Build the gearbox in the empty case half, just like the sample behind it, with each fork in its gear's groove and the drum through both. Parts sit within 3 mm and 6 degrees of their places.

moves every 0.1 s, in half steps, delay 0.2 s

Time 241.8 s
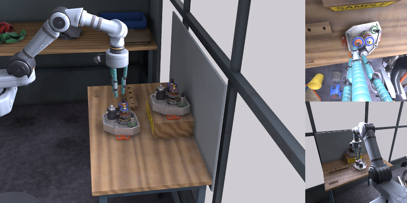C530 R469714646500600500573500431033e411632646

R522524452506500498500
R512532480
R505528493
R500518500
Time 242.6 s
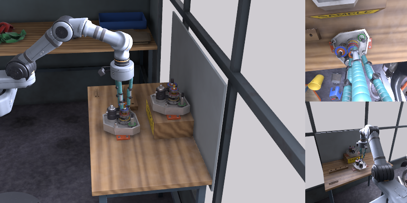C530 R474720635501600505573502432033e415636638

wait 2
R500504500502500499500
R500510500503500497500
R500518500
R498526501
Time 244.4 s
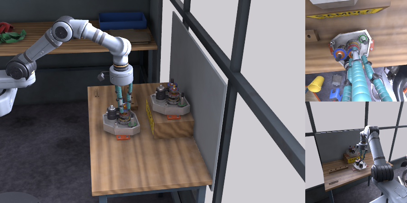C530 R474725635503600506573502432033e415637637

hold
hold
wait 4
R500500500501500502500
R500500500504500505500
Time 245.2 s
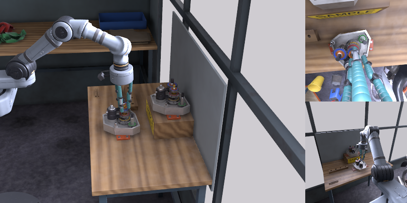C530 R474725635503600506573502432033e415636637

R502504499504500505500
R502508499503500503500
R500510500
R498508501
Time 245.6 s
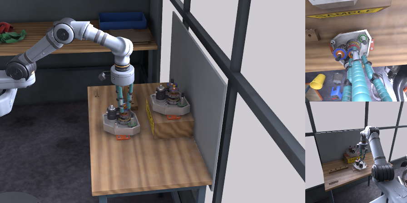C530 R474726635500600508573506432033e417639636

R500506500
hold
hold
hold
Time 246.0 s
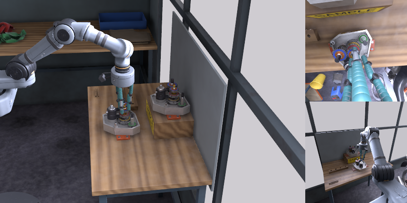C530 R474727635500600508573506432033e417639636

R500500500500500500510
R500500500500500500508
hold
hold
R498492501
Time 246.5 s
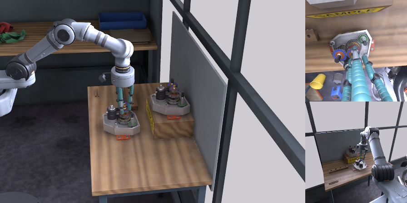C530 R474727635500600508573506432041e417639636

R496474501
R486458502
R460450503497500500500
R433448508493500501520
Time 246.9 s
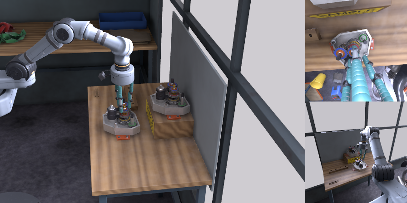C530 R472721636500600508573505432041e415636636

R417444511493500501500e422440535
R414442513493500501500e418446533
R420446511491500502500e423454527
R431456506e438466519
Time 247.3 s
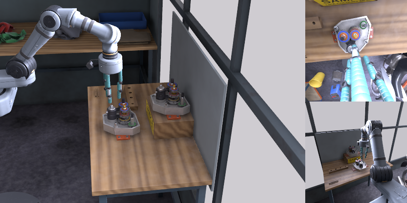C530 R455708638502600503573501431059e399623642

R451470505495500504500
R470480505
R484490503
R492496499
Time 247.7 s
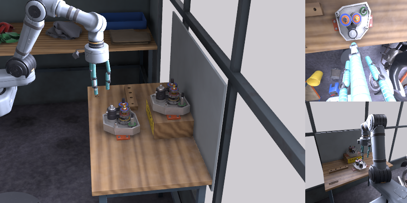C530 R446702639501600500573499431061e388618646

hold
R500500500
hold
hold
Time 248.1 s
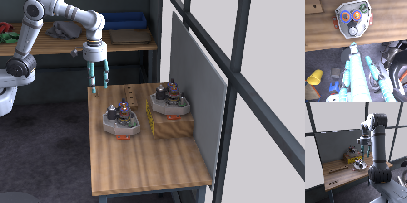C530 R445702639500600500573500431061e387618646

hold
hold
hold
hold
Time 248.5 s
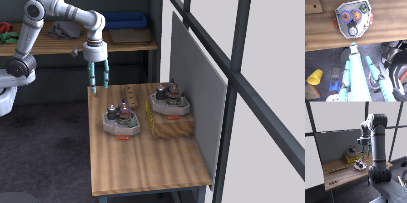C530 R445702639500600500573500431061e387618646

hold
hold
hold
hold
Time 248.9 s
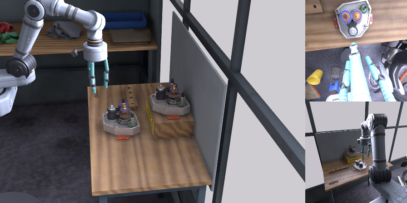C530 R445702639500600500573500431061e387618646

done
